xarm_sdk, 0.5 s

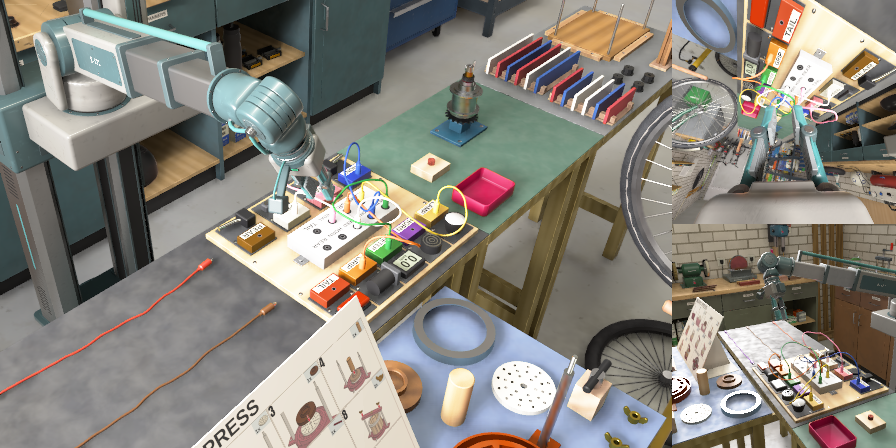R 723 -7 231, -1 50 -87, -90 -38 -21, 20. Camera 1369 -743 960, -49 60 -63, 75 66 5
arm.set_servo_cartesian([723.1, -6.6, 230.6, -166.7, 26.9, -61.0])
arm.set_gripper_position(177)

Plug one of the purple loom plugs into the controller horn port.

arm.set_servo_cartesian([790.1, -96.5, 119.7, -171.2, 49.2, -75.1])
